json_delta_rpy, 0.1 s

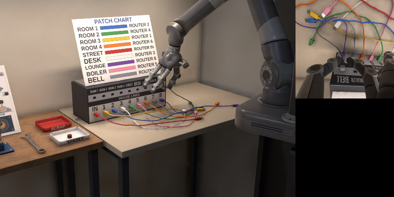R 621 -65 128, 21 -1 -98, 20 98 3, 14, tips 0 -21 176, 30 117 164, 0 15 178, -30 117 164. Base. Camera -402 1374 604, 59 -75 -29, -78 -62 0

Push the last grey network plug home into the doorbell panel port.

{"arm": {"position": {"x": 1.0, "y": 0.1, "z": 0.0}, "rotation": {"roll": 0.3, "pitch": -0.5, "yaw": -0.1}, "grip": 0.06, "middle": {"middle_x": 0.0, "middle_y": -2.9, "middle_z": 0.1}}}
